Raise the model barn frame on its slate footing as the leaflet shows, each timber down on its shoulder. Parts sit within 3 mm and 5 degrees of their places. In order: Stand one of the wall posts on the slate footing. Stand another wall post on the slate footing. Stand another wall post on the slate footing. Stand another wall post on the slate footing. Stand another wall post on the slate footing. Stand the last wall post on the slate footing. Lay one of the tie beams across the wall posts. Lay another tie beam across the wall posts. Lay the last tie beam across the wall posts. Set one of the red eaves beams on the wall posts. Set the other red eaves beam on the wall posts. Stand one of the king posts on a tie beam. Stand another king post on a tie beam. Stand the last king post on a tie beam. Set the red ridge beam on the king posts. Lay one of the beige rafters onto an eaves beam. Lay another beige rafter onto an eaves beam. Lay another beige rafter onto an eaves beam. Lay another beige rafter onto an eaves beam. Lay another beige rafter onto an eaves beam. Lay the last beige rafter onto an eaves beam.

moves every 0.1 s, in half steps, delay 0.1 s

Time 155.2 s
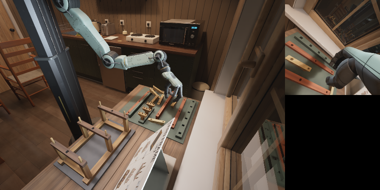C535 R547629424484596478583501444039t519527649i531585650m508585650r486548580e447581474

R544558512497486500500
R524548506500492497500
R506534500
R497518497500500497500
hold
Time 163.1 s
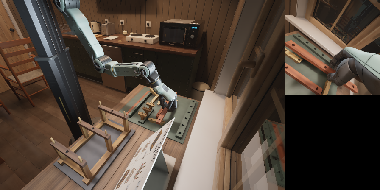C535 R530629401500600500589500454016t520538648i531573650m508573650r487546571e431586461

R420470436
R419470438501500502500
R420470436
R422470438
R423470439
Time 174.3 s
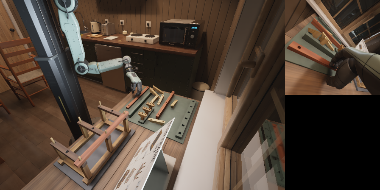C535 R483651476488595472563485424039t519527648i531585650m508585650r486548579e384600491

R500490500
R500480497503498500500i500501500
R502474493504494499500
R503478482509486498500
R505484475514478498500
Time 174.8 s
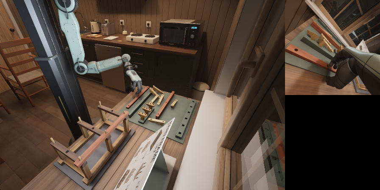C535 R484646474490596475568488427038t519527648i531584650m508585650r486548579e382600491

R505488469517474499500
R507488465519472497500
R507492468517472499500
R508494472516476500500
R505498478511484501500
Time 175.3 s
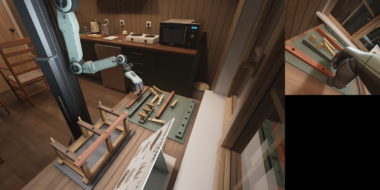C535 R486644467494599490584499445038t519527648i531584650m508585650r486548579e377600493

R504502483507490499500
hold
hold
R500500500
hold
hold
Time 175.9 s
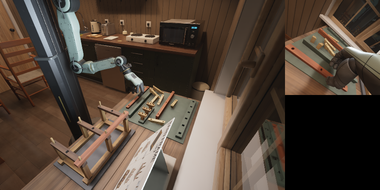C535 R486644464495600493586501449038t519527648i531584650m508585650r486548579e377600494

R502516499500498500500t500502500i500498500m500496500
R502530499t500504500i500496500m500495500
R500538500m500495500
R500538500499500498500t500503500i500496500m500495500
R499530498t500503500i500496500m500495500
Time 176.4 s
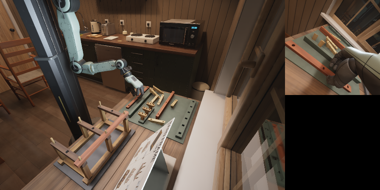C535 R487652464495600493587500450030t520531648i531580650m508579650r486548579e376600494

R499518498t500503500i500496500m500495500
R500508500t500503500i500496500m500495500
Rt500503500i500496500m500495500
Rt500504500i500496500m500495500
Rt500499500i500496500m500500499
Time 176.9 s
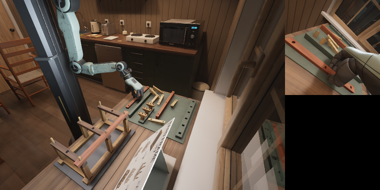C535 R487654464496600492587500450021t520534649i531575650m508573650r486548579e376600494

Ri500495500m500501499
Ri500495500
R498494501t500506499i500498499m500497499
R498484501t501520495i498493497m499491497r500500498
R500472500t503532489i497488495m499486494r500500496
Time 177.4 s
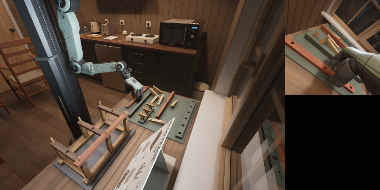C535 R486653464496600492587500450018t519535648i531572650m508572649r486548579e376600494

R502466499t504533487i497485494m499485493
R500468500t504532488i498484494m499485493r500500496
R500476500r500500497
R500486500t503531488m499484493r500500497
Rr500501497
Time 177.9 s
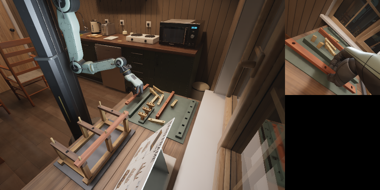C535 R486646464496600492587500450016t520537648i531572650m508572649r487548573e376600494

hold
Rr500501497
Rr500496500
Rr500496500
hold
hold
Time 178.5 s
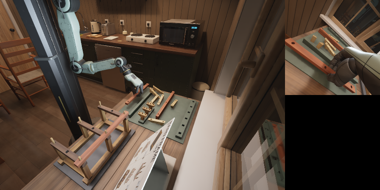C535 R487646464496600492587500450016t520537648i531572650m509572649r486546571e377600494

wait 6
R500484500
R499466498
R496444493
R490426485
R482416473
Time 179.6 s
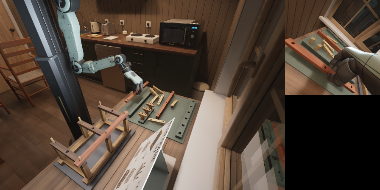C535 R486636463496600492587500450016t520537648i531572650m509572649r486546571e378600494

R474414459
R465422446
R456432435
R449444428500500500500
R448454423
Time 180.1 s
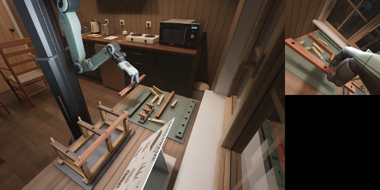C535 R478617451496600493587500450016t520537648i531572650m509572649r486546571e381600495

R447464422501500502500
R446472420
R447478419500500500500
R447480419
R444482419
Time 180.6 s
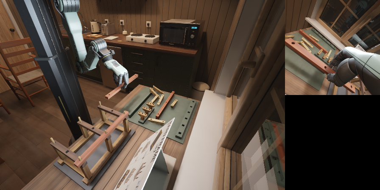C535 R462607428497600494587499450016t520537648i531572650m509572649r486546571e388601492

R442480416
R443480414
R445480416500500500500
R443480417
R442480416
